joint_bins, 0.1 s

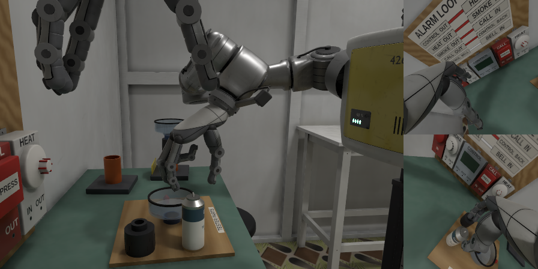R joints 74 35 -57 115 -131 99 -102, 539 7 153, 0 0 -100, 100 9 0, 59, tips 12 13 134, 26 88 135, 6 89 135, -11 44 71. L joints 73 70 -44 120 71 -92 63, 636 261 348, 0 0 -100, -100 0 0, 104, tips 9 10 133, 25 -112 135, 7 -113 135, -11 -113 131. Torso joints 711. Base. Camera 639 526 347, -21 -96 -19, -98 22 1

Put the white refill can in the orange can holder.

125 128 125 128 125 126 129 132 128 131 128 128 126 128 128 126 128 128 128 128 128 128 128 128 128 128 128 255 128 128 128 128 128 128 128 128 128 128 128 128 128 128 128 128
